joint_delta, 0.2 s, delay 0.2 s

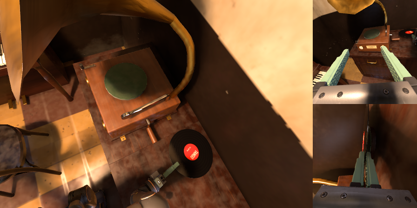R joints 152 103 117 90 -17 -91 89, 55 -696 42, 18 -97 -18, -3 18 -98, 3. L joints 59 32 -26 141 -104 72 12, 335 -6 481, 35 -89 -29, -93 -30 -18, 80. Torso joints 369. Camera 140 -521 819, 29 -27 -92, -44 -89 12

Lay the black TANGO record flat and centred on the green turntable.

R482450497565525472517497 L500501501500501500500500
